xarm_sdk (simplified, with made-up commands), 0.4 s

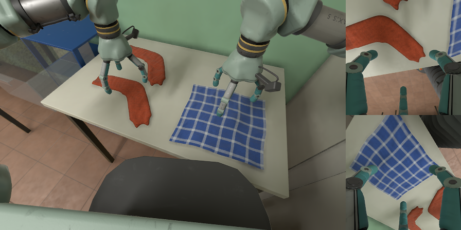R 434 -137 970, 0 0 -100, -2 100 0, 123, tips 0 -69 147, 60 35 147, -60 35 147. L 503 208 961, 1 0 -100, 1 -100 0, 123, tips 0 69 147, 60 -35 147, -60 -35 147. Base. Camera 99 5 1310, 60 5 -80, 9 -100 0
right.set_servo_cartesian([434.5, -136.6, 970.1, 179.9, 0.1, -179.1])
right.set_gripper_position(734)
right.move_thumb(0.0, -69.3, 146.9)
right.move_index(60.1, 34.6, 147.1)
right.move_middle(-60.1, 34.6, 147.1)
left.set_servo_cartesian([502.9, 207.9, 960.8, -179.9, -0.3, 0.8])
left.set_gripper_position(735)
left.move_thumb(0.0, 69.5, 146.8)
left.move_index(60.1, -34.7, 146.9)
left.move_middle(-60.1, -34.7, 146.9)
base.move(0.0, 0.0, 0.0)

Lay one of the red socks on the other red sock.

right.set_servo_cartesian([484.1, -35.7, 947.1, 179.5, 0.5, -172.9])
right.set_gripper_position(564)
right.move_thumb(0.0, -59.0, 146.7)
right.move_index(44.4, 25.6, 146.8)
right.move_middle(-44.4, 25.5, 146.8)
left.set_servo_cartesian([559.5, 299.1, 941.0, -179.5, -2.0, 6.4])
left.set_gripper_position(572)
left.move_thumb(0.0, 59.6, 147.0)
left.move_index(44.7, -25.5, 146.9)
left.move_middle(-44.8, -25.5, 146.9)
